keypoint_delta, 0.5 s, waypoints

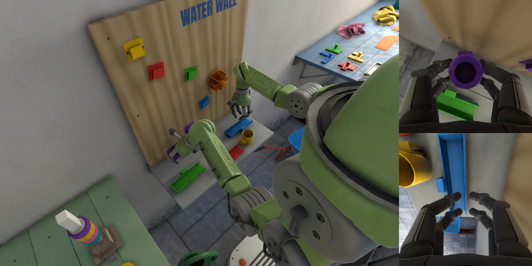R 176 780 777, 5 100 -5, -65 7 76, 14, tips 19 -15 146, 18 15 146, -18 15 146, -18 -15 147. L -140 752 531, -49 84 24, 46 1 89, 43, tips 19 30 146, 18 -30 146, -18 -30 146, -18 30 146. Base. Camera 1559, -4 76 65, 100 5 0

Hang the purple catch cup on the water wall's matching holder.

R500500501503501496498501503t500500500i500501500m500500499r500500499 L580465560533503508523503552t500493498i500511497m500513497r500487497 B500500500
